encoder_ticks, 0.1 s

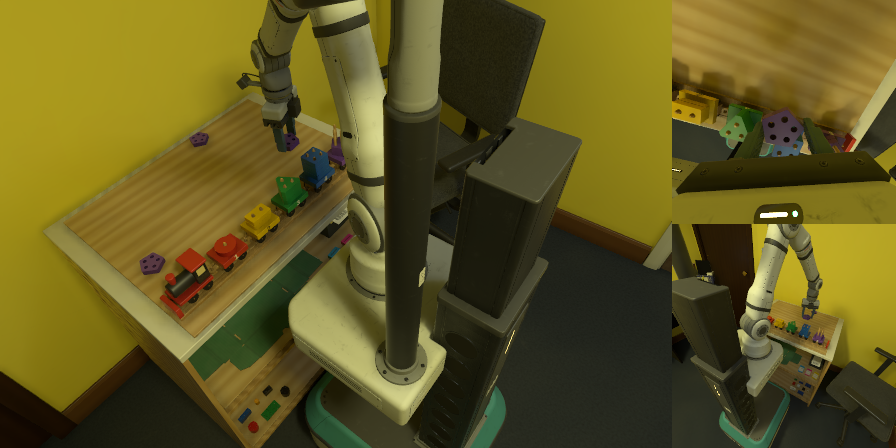R joints 20 15 122 1 42 -43, 456 -138 919, 1 1 -100, 38 -92 -1, 55. Torso joints 444. Base. Camera -268 459 1620, 47 -48 -74, -77 -63 -9
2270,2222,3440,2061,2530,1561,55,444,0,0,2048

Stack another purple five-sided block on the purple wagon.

2357,2213,3440,2052,2538,1505,46,444,0,0,2048
